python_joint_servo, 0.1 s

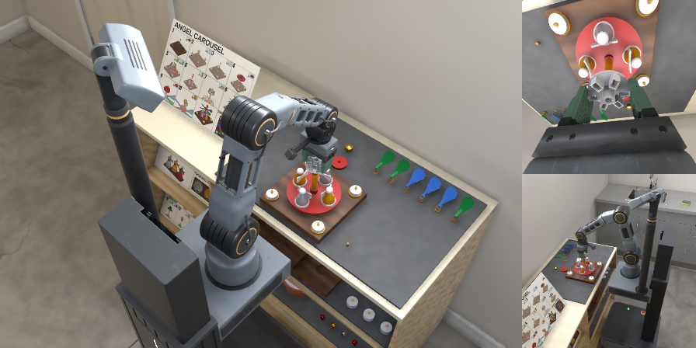R joints -4 10 118 0 52 4, 435 26 190, -1 0 -100, -1 100 0, 58. Torso joints 495. Base. Camera -457 -639 1421, 46 46 -76, 69 -72 -2
arm.servo_j([-0.070, 0.182, 2.066, -0.004, 0.903, 0.061])
arm.gripper.move(0.058)
torso.move(0.495)
base.move(0.000, 0.000, 0.000)

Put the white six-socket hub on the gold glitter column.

arm.servo_j([-0.074, 0.179, 2.071, -0.005, 0.897, 0.066])
arm.gripper.move(0.052)
